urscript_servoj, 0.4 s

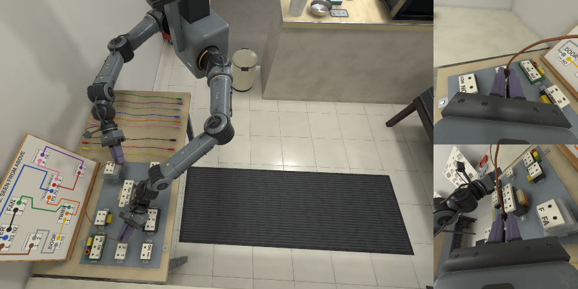R joints 91 -18 -81 40 -38 9 -65, 616 338 163, 26 83 -50, 67 -53 -52, 10. L joints 105 59 -123 69 -19 -22 -61, 747 606 100, 83 36 -43, 40 -92 0, 10. Torso joints 287. Base. Camera 466 846 986, -25 -36 -90, -82 58 -1
servoj([1.5917, -0.3073, -1.4193, 0.7063, -0.6633, 0.1598, -1.1336]) # right
rq_move(227) # right
servoj([1.8297, 1.0351, -2.1506, 1.2012, -0.3271, -0.3830, -1.0692]) # left
rq_move(227) # left
set_torso([0.287])
set_base([0.000, 0.000, 0.0000])

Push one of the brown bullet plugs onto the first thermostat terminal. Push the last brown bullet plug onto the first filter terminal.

servoj([1.5913, -0.3054, -1.4189, 0.7097, -0.6640, 0.1592, -1.1334]) # right
rq_move(255) # right
servoj([1.6814, 0.8500, -2.1198, 0.8393, -0.2794, -0.2039, -1.0447]) # left
rq_move(254) # left
set_base([0.000, 0.000, 0.0003])
